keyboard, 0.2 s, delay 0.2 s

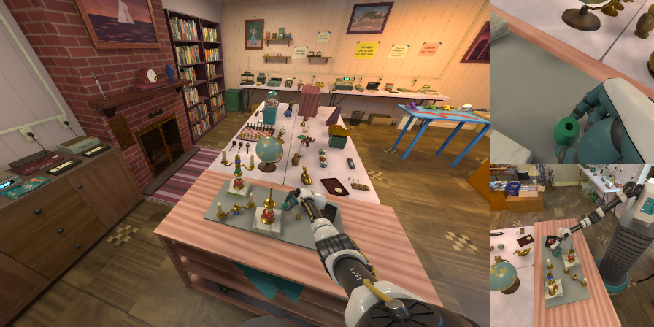R 232 737 618, -40 91 3, 7 0 100, 17, tips 15 24 124, 15 68 125, 7 44 68, -10 40 60, -21 39 55. Base. Camera 1556, 0 58 81, 100 0 0

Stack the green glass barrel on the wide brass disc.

> a3 r26 s2 x15
